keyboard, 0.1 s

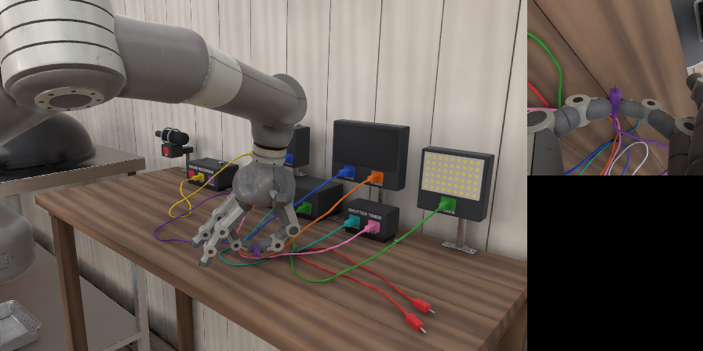R -17 346 765, -14 99 6, -97 -12 -22, 6, tips 0 -16 156, 30 96 176, 0 13 159, -30 108 170. Base. Camera 392, 0 25 97, 100 0 0

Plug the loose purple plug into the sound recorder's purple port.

> a9 r9 s2 e3 x6
